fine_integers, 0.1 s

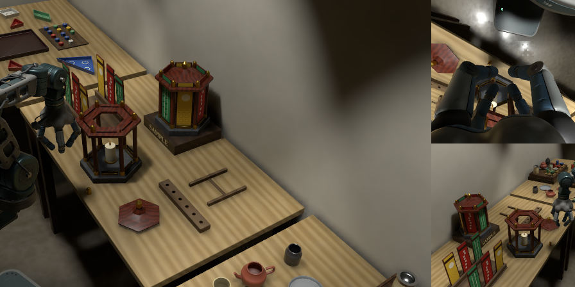R 350 -106 235, -1 0 -100, 56 83 0, 34, tips 0 -26 157, 27 0 158, 0 27 158, -26 0 157. Base. Camera -484 -1217 1269, 69 41 -60, 56 -82 8
35045,-10632,23469,-9194,-29967,-1,3368,0,-2617,15697,2660,0,15754,0,2651,15751,-2621,0,15728,0,0,0

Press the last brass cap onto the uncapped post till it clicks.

36074,-12921,18713,-7934,-30411,51,3350,0,-2623,15694,2672,0,15750,0,2679,15746,-2634,0,15725,-6,0,6
